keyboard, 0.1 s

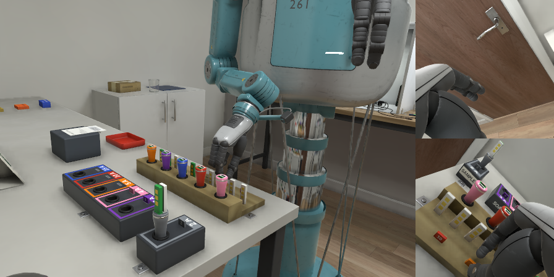R 50 275 655, -9 99 -8, -71 -12 -70, 3, tips 15 33 124, 16 60 125, 6 43 74. L 207 3 437, 0 100 0, 39 0 92, 96, tips 15 12 123, 21 -106 124, 4 -106 125. Base. Camera 313, 1 28 96, 100 -4 0

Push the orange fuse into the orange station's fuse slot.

R> f2
